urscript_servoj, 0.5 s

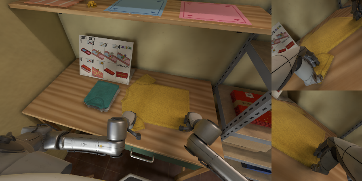R joints 13 37 -51 123 -2 -81 63, 503 -171 17, 3 0 -100, 100 0 3, 27, tips 15 29 134, 25 71 136, 6 73 135, -11 72 131. L joints 16 40 -70 132 -9 -89 79, 417 131 17, 2 0 -100, -100 0 -2, 35, tips 14 -25 134, 25 -76 135, 6 -77 135, -11 -76 131. Torso joints 776. Base. Head 16 49. Camera 128 21 672, 63 18 -75, 28 -96 0
servoj([0.2230, 0.6382, -0.8856, 2.1507, -0.0291, -1.4114, 1.1014]) # right
rq_move(189) # right
set_thumb([0.015, 0.029, 0.134]) # right
set_index([0.025, 0.071, 0.136]) # right
set_middle([0.006, 0.073, 0.135]) # right
set_ring([-0.011, 0.072, 0.131]) # right
servoj([0.2799, 0.7066, -1.2151, 2.3033, -0.1647, -1.5609, 1.3749]) # left
rq_move(168) # left
set_thumb([0.014, -0.025, 0.134]) # left
set_index([0.025, -0.076, 0.135]) # left
set_middle([0.006, -0.077, 0.135]) # left
set_ring([-0.011, -0.076, 0.131]) # left
set_torso([0.776])
set_base([0.000, 0.000, 0.0000])
set_head([0.2796, 0.8485])

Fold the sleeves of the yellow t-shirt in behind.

servoj([0.2360, 0.6341, -0.8797, 2.1300, -0.0168, -1.4016, 1.0967]) # right
rq_move(222) # right
set_thumb([0.016, 0.034, 0.134]) # right
set_index([0.025, 0.062, 0.136]) # right
set_middle([0.006, 0.065, 0.135]) # right
set_ring([-0.011, 0.063, 0.131]) # right
servoj([0.2987, 0.7110, -1.2158, 2.2889, -0.1483, -1.5499, 1.3836]) # left
rq_move(201) # left
set_thumb([0.016, -0.031, 0.134]) # left
set_index([0.025, -0.067, 0.135]) # left
set_middle([0.006, -0.069, 0.135]) # left
set_ring([-0.011, -0.067, 0.131]) # left
set_base([0.000, 0.000, 0.0004])
set_head([0.2806, 0.8485])
